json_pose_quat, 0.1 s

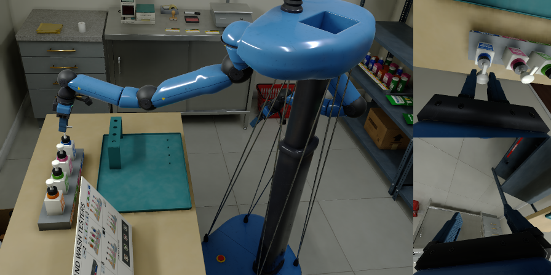R 211 -215 78, 52 0 -85, 0 100 0, 94. L 641 608 201, 14 16 -98, -74 67 0, 27. Base. Camera -662 1274 1160, 51 -63 -58, -74 -66 7
{"right": {"position": [0.211, -0.215, 0.078], "rotation": [0.271, 0.000, 0.963, -0.002], "gripper": 0.094}, "left": {"position": [0.641, 0.608, 0.201], "rotation": [0.095, -0.404, 0.909, 0.044], "gripper": 0.027}, "base": [0.000, 0.000, 0.000]}

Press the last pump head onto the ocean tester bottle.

{"left": {"position": [0.640, 0.608, 0.200], "gripper": 0.000}}
